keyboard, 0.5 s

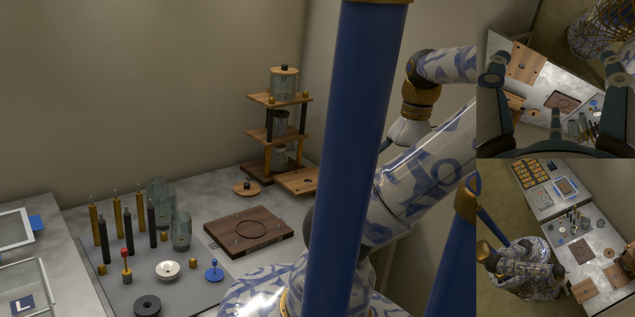R 380 428 806, 0 100 0, -84 0 -55, 142, tips 0 -82 147, 71 41 147, -71 41 147. Base. Camera 676, 1 43 90, 100 -3 0

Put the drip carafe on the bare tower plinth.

B 12 -32 0.1
